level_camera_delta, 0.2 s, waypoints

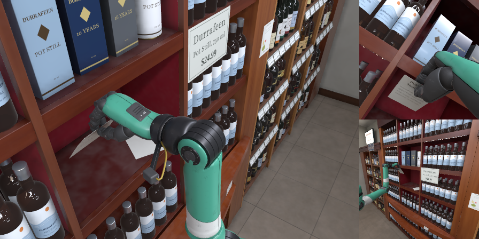R -186 467 570, -61 67 42, -55 -74 39, 0, tips 22 48 153, 30 64 154, 5 65 155. Camera 2168, -1 62 79, 100 1 0

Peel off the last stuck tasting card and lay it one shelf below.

R496551515499500498500t501509497i500496499m500498499
